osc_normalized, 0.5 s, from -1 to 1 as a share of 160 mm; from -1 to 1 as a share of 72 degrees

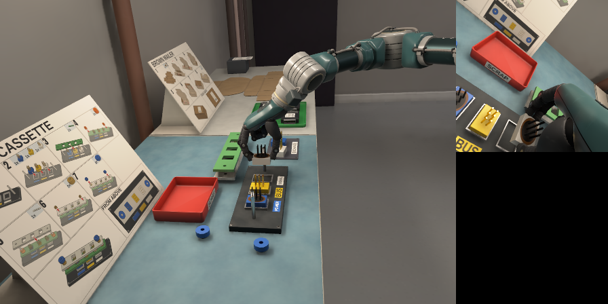R 602 -226 938, 0 0 -100, 100 -8 0, 39, tips 15 19 124, 23 73 125, 7 73 125, -10 41 58, -21 40 52. Base. Camera 542 588 1325, 16 -90 -42, -99 -13 -9

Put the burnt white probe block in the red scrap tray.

[0.516, 0.161, 0.086, 0.000, 0.000, 0.000, 0.50, 0.000, 0.000, 0.000, 0.000, 0.000, 0.000, 0.000, 0.000, 0.000, -0.006, 0.004, -0.003, -0.004, 0.011, -0.010, 0.000, 0.000, 0.000]
